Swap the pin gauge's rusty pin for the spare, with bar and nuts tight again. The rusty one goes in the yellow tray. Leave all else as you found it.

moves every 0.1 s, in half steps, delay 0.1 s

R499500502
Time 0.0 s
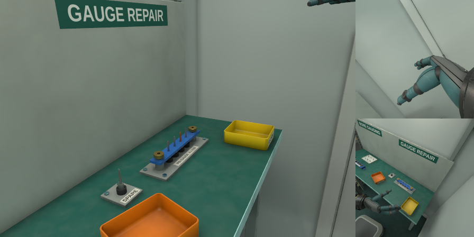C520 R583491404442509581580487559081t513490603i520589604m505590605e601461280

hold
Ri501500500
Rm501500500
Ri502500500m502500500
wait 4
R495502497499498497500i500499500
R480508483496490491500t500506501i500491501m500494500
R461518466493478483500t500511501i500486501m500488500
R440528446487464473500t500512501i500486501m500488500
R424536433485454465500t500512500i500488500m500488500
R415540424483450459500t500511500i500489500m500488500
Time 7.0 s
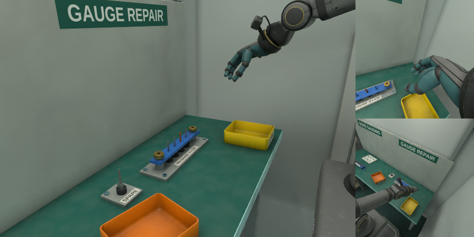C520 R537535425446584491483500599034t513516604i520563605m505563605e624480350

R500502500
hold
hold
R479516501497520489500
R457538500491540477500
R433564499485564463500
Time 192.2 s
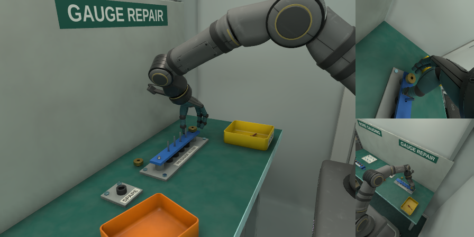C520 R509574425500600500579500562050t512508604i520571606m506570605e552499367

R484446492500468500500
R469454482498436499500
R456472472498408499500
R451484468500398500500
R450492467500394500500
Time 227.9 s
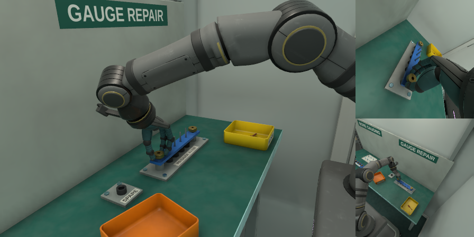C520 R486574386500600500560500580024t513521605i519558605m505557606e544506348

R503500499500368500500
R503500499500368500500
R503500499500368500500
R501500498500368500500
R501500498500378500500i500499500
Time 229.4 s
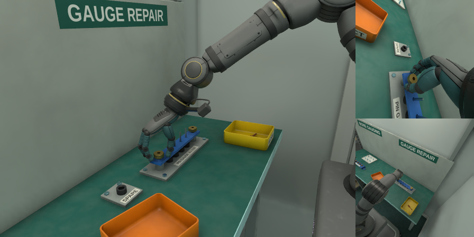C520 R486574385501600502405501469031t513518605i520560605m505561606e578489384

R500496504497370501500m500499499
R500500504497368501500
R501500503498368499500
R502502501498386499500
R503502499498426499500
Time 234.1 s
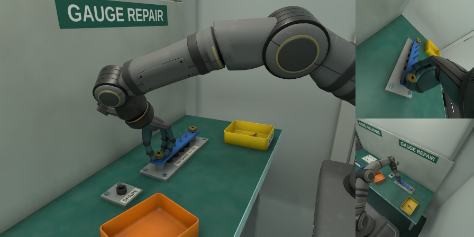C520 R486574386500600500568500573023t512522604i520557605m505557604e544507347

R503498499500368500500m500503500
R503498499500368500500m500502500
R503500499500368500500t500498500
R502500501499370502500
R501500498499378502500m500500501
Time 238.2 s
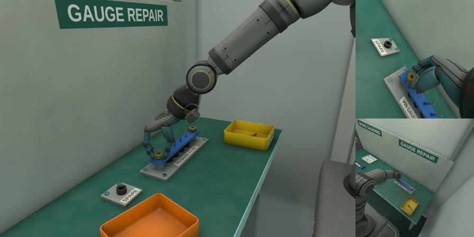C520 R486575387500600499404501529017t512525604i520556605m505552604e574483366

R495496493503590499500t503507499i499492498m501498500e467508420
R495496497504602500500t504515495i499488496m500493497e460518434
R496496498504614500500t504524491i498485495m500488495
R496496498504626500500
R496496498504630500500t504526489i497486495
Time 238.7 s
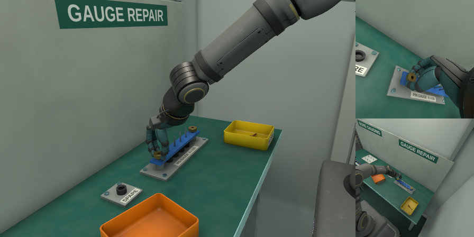C520 R486575386501600498448502585018t514524604i521555605m505553604e566485349

R496496498503632499500
R496496498503632499500t504524490i498487496m500490496
R496496500501632498500t504522491i498489496m500491496
R498496499501632498500t506520493i498490497m500491496
R498498499501604498500t508517495i498492498m500492497
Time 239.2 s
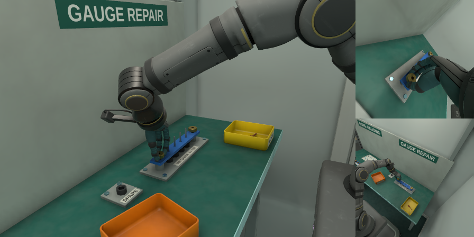C520 R486574386499600500543500590017t510524604i521554605m505554605e549500345

R501498498501560498500t510515496i498493498
Rt511514496
Rt512513497i498493498m500492497
Rt512512497i498494498m500493497
Rt512513497i498493498
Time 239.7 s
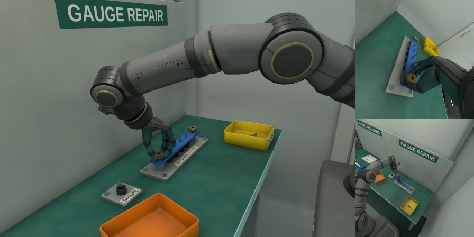C520 R486574386500600501579500562018t508524604i520554605m506554605e542511349

Rt506507499i499497499m500496499
Rt499500500i501500500m499500500
R500498500498498499500t497500499i500501500m500501500
Rt498499499i500502500m500501500
Rt499499500i500502500m500502500
R500498500500496500500t499497500i500503500m500503500
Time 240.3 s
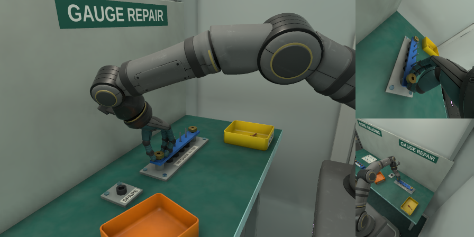C520 R486574386500600500578500562022t508522604i520556605m505556606e542511349

R500498500500468500500t502496500i500504500m500504499
R500498500500426500500t503497500
R502498501500390500500t504499500m500502500
R502498501500374500500
R503498499500396500500
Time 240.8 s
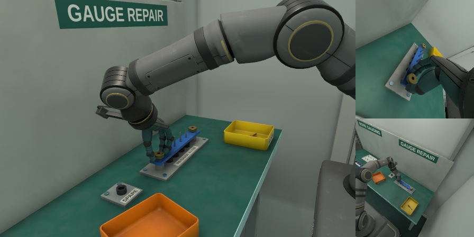C520 R486574386500600500552500586030t510518604i520560605m505561605e547502345

R503500499500438500500t501500500
hold
hold
hold
hold
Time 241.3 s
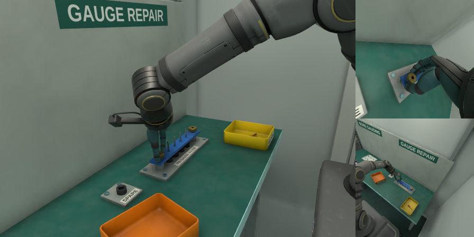C520 R486574385500600500507500600030t512518604i520560605m505561605e556493344

hold
hold
R500500504
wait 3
Rt501502501i500497500m500497500
R501498503500502500500t501504501i500495500m500495500
Rm500495500
R501500503500504500500t500505500i500496500m500495500
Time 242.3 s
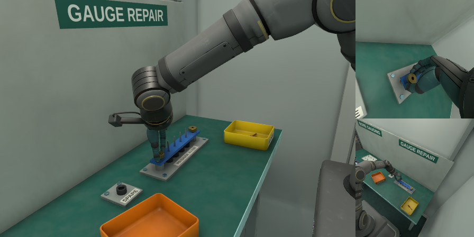C520 R486574386500600500507500600026t512519605i520558605m505559605e556493344

Rt500506498i499497499m500498499
R500500500500510500500t502523492i498490497m500490496
R499498502500546500500t505537482i497482493m499483491
R501498503500590500500t506541476i497479491m499480489
R501498503500620500500t505539479
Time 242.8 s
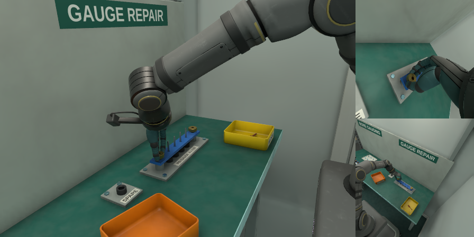C520 R486574386500600500517500599018t513524604i520554605m506555605e554495344

R504498502500624500500t506532485i498484494m500483493
R504498502500588500500t510529487i497486495m502485494
R504498500t513526489i497489496m503487495
R504498500498514499500t514520493i496492497m502490496
Rt515514496i497494498m502493497
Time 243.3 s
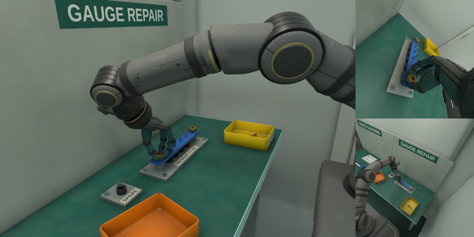C520 R485574386500600501578500563014t504526603i522552604m503555605e541511349

Rt515510498i497495499m501495498
Rt509507499i498496499m500497499
Rt502503500i500498500m499499500
Rt497501499i500499499m499500500
Rt498500499i501500499m500501500
Rt499499500i500502500m500502500
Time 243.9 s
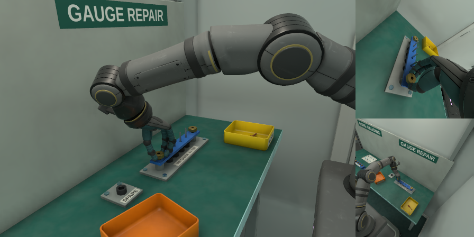C520 R486574386500600500579500562019t505523604i521555605m505555605e541511349

Rt501499500i500502500m500503500
Rt502494500i500506500m500506500
Rt504492500i499507500m500508500
Rt505493500m500505500
Rt505497500
Rt504499501
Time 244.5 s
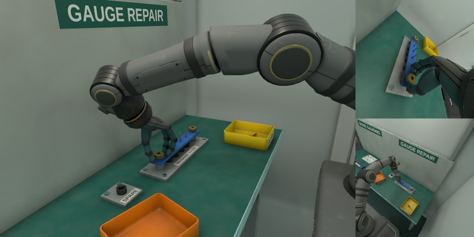C520 R486574386500600500579500562034t508516604i521562605m505563605e541511349

hold
R499496502
R499478502
R502454501502500501500
R508428502504498505500
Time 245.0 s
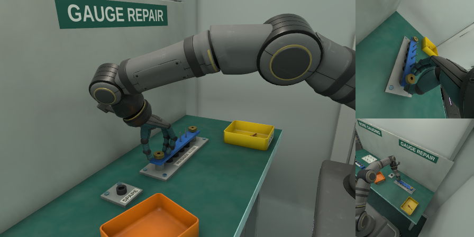C520 R486572386500600500579500562035t512515605i520563605m505563605e541511349

R516412499510492512500
R535410498521484525500e581396470
R554418496531474536500
R568428495539466545500
R576436497544462550500
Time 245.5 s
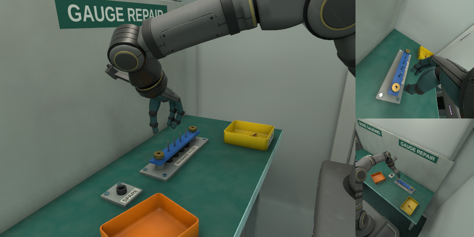C520 R490556386487599511573502568035t512515605i520563605m505563605e554495344

R570448496541466546500
R558462497532472537500
R537476499521482525500
hold
hold
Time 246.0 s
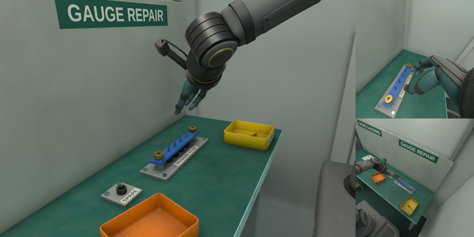C520 R503544385452582530554501584035t512515605i520563605m505563605e585478346

hold
R500500500501500498500
hold
hold
R501500503
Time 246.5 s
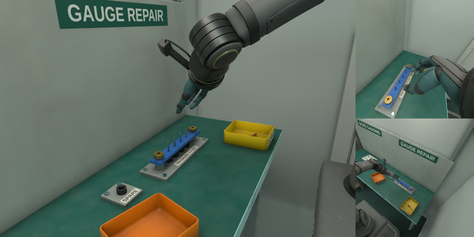C520 R503544385452582531553500585035t512515605i520563605m505563605e586477347

hold
hold
hold
hold
hold
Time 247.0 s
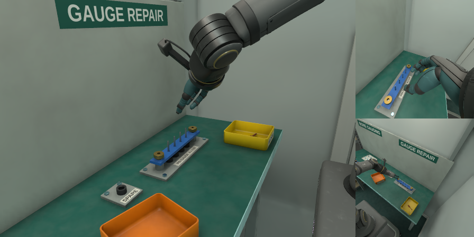C520 R503544385452582531553500585035t512515605i520563605m505563605e586477347

hold
hold
hold
hold
hold
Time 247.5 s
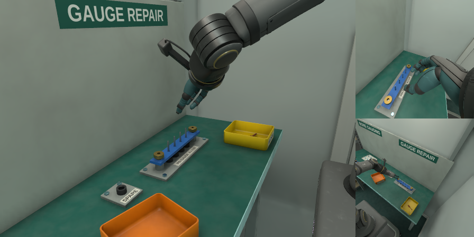C520 R503544385452582531553500585035t512515605i520563605m505563605e586477347

done
